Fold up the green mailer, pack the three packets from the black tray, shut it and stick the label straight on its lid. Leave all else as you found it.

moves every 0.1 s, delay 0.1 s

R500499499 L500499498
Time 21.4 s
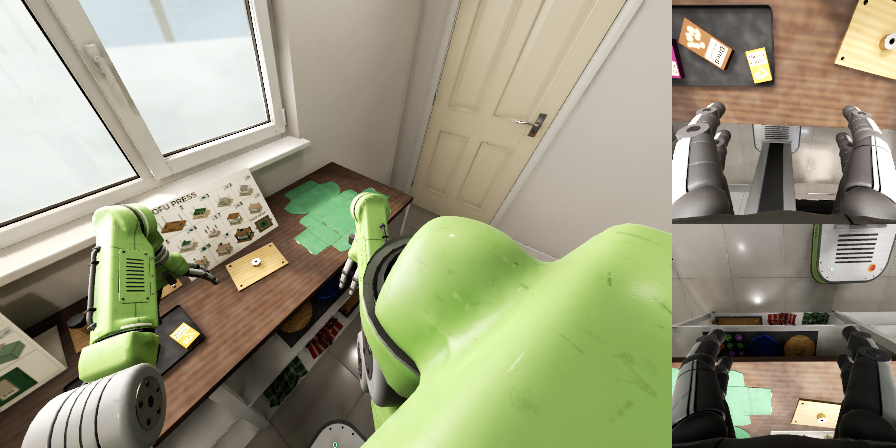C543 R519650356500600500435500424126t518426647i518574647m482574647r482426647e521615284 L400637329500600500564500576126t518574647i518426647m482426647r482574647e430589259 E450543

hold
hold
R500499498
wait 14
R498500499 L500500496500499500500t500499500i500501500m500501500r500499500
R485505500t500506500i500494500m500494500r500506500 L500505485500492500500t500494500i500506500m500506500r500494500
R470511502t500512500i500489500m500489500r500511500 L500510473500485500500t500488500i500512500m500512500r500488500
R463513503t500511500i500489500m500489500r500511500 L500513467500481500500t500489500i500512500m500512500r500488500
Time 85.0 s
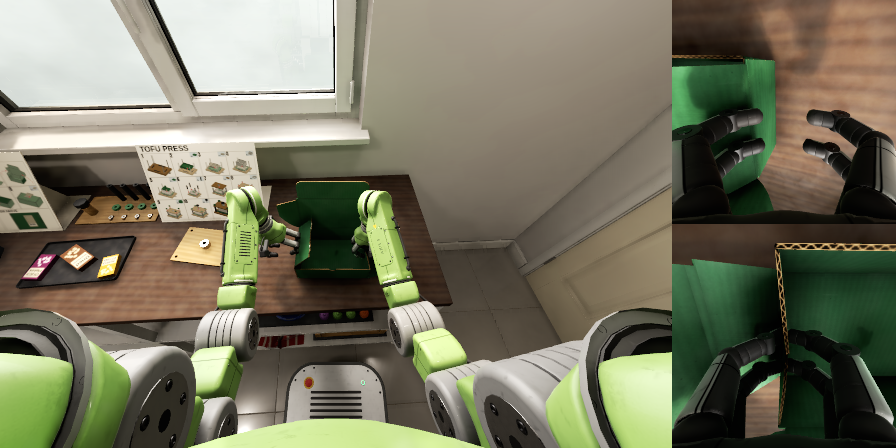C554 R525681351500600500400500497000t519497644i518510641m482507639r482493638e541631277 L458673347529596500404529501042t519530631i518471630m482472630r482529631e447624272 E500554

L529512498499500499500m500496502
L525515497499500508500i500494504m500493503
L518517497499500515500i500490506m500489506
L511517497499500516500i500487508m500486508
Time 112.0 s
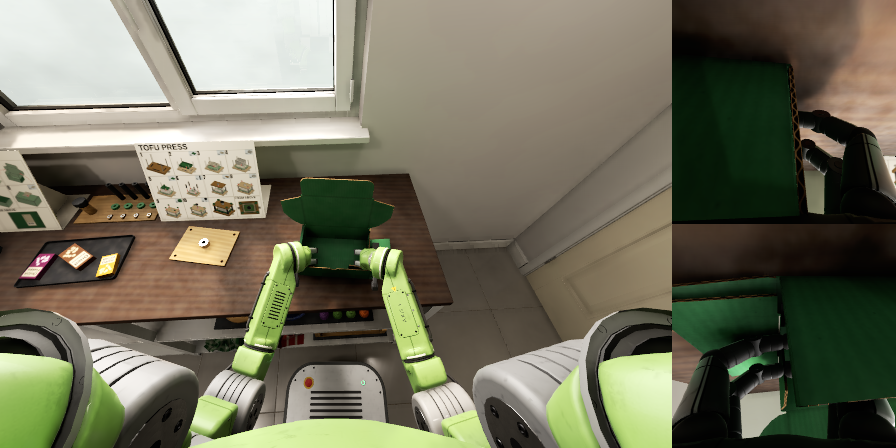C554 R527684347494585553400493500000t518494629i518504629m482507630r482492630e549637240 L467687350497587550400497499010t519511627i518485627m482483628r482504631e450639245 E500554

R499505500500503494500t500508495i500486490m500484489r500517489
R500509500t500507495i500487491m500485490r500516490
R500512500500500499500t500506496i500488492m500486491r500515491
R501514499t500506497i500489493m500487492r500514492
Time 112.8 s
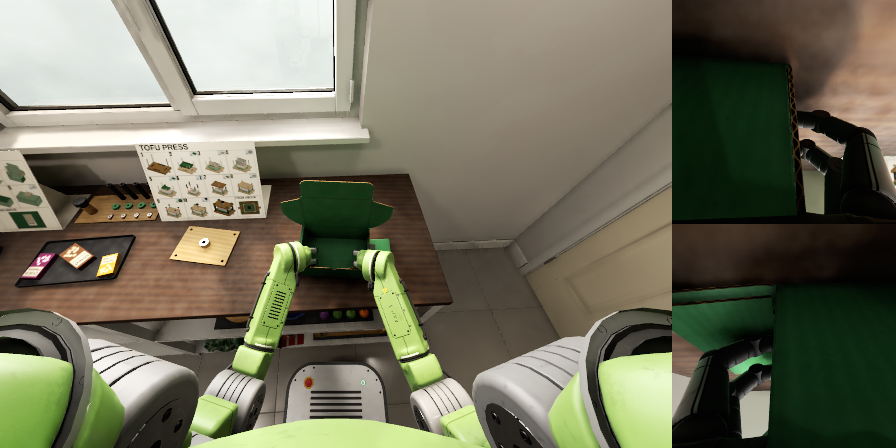C554 R527687349502584554400500504000t518494628i518504629m482507629r482492629e549638242 L467687351496587550400497498010t519511627i518485627m482483628r482504631e450640246 E500554

R501524498i500491495
Rt500505499
hold
hold
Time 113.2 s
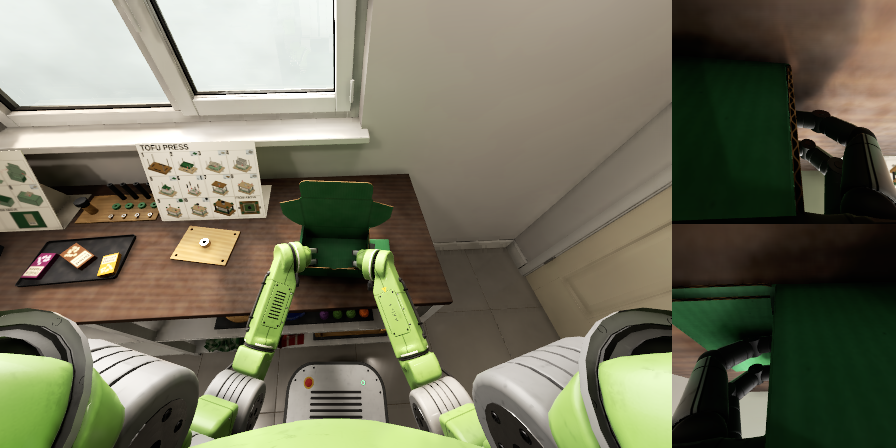C554 R527687349502584554400500503000t518493627i518504628m482507629r482492629e549638243 L467687351496587550400497498010t519511627i518485627m482483628r482504631e450640246 E500554

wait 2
R501524498
R501525498i500492497m500490496r500511496
Rt500504500
R502526498i500493497
R502527498m500491496
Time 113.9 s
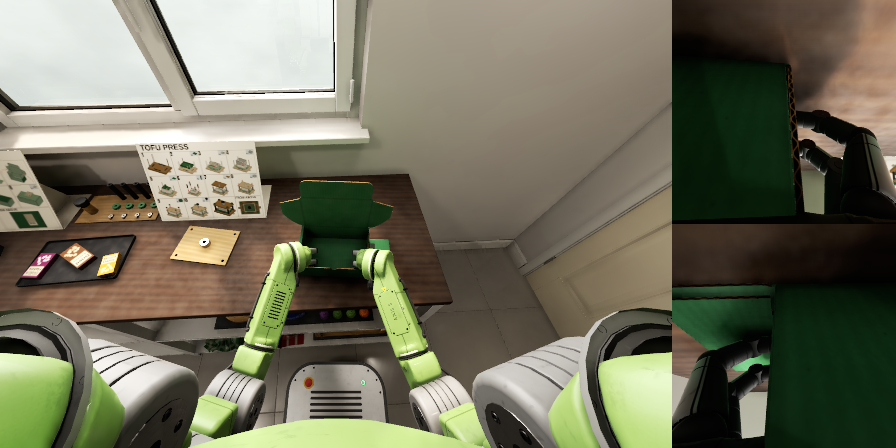C554 R527687350502584554400500503000t518493626i518504628m482507629r482492629e549638243 L467687351496587550400497498010t519511627i518485627m482483628r482504631e450640247 E500554

R502528497
hold
Rt500504502i500493499r500510496
hold
hold
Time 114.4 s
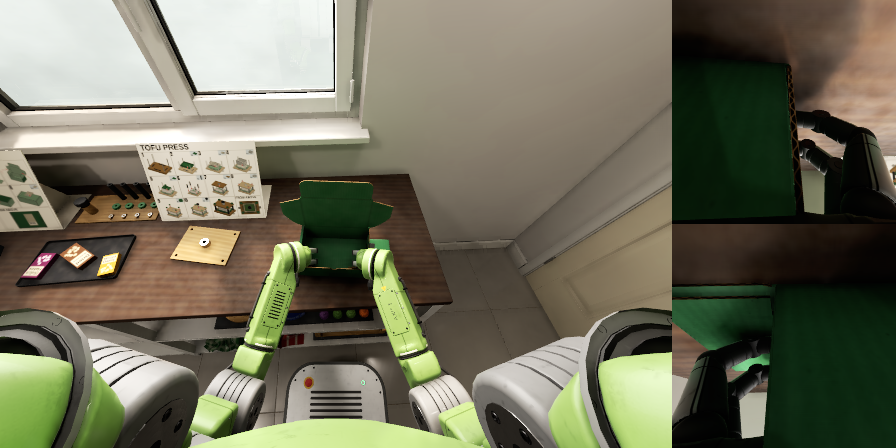C554 R527688350502585553400501503000t518493626i518504627m482507629r482492629e549638244 L467687351496587550400497498010t519511627i518485627m482483628r482504631e450640247 E500554

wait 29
R502526497
R501522497t500501503i500497500m500495498r500507497
R501516497t500490506i500509503m500507501r500494500
R502510497t500482504i500522504m500519502r500482501
R501504497t500480503i500524503m500522502r500479501
R501499497t500476506i500524502m500518501r500483501
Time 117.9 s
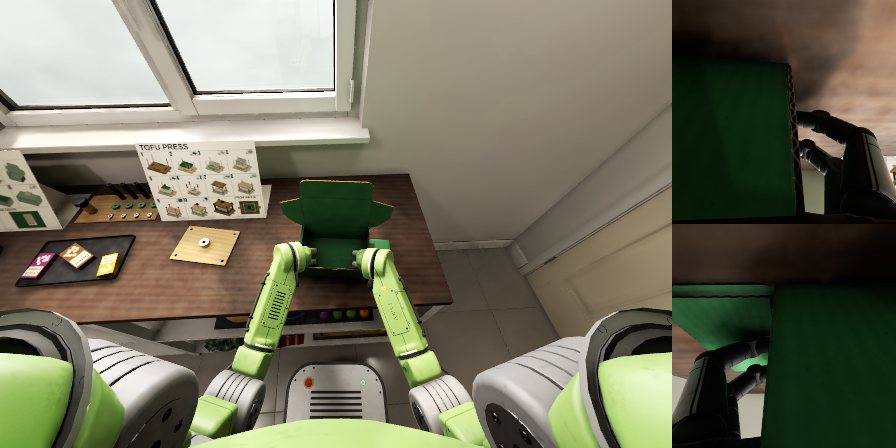C554 R527687348502585552400501503004t518491625i518510628m482513630r482487630e549638242 L467687350496587550400497498010t519511627i518485627m482483628r482504631e450639245 E500554

R500492498501500501500t500479506i500519501m500509500
R501478499499500501500t500486504i500513500
R503463499496500500500t500494505i500498499m500498499r500502499
R504456499495500500500t500504503i500489498m500494498r500506498e496486513 Le500501500
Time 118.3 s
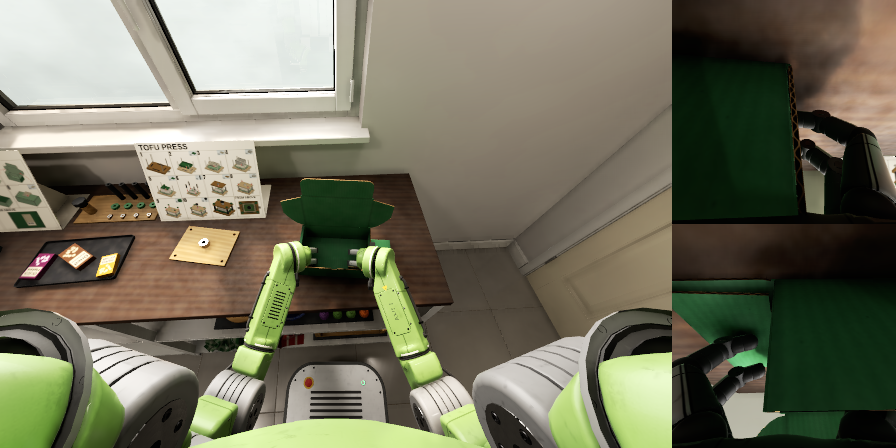C554 R527683347502586551400500503054t518465631i518535630m482530631r482471631e548637242 L467687350497587550400497498010t519511627i518485627m482483628r482504631e450639245 E500554

R507458499494500501500t500509501i500484497m500490497r500510497
R517465499491500501500t500509498i500488497m500492497
R527472499487499502500t500501498i500503502m500505502r500495502
R535480499485499503500t500499498
